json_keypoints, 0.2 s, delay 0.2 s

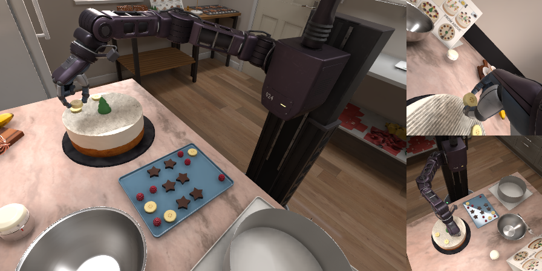R 692 -212 179, 3 2 -100, 97 22 3, 15, tips 13 20 104, 13 59 105, 5 36 60, -8 34 53, -18 33 48. Base. Camera 705 366 527, -47 -59 -66, -83 54 11
{"arm": {"points": [688.3, -213.6, 298.8, 674.6, -215.5, 178.3, 709.2, -207.7, 179.5], "thumb": [12.5, 19.6, 104.1], "index": [12.8, 58.8, 105.1], "middle": [5.4, 36.5, 59.7], "ring": [-8.1, 34.0, 53.2], "little": [-18.2, 32.7, 47.9]}, "base": [0.0, 0.0, 0.000]}

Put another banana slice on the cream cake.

{"arm": {"points": [686.3, -212.1, 263.4, 681.1, -213.7, 143.1, 701.1, -209.2, 143.9], "thumb": [12.7, 22.5, 103.6], "index": [13.0, 55.8, 104.6], "middle": [5.3, 36.5, 60.1], "ring": [-8.1, 34.1, 53.7], "little": [-18.0, 32.7, 48.3]}, "base": [-0.1, 0.0, 0.000]}
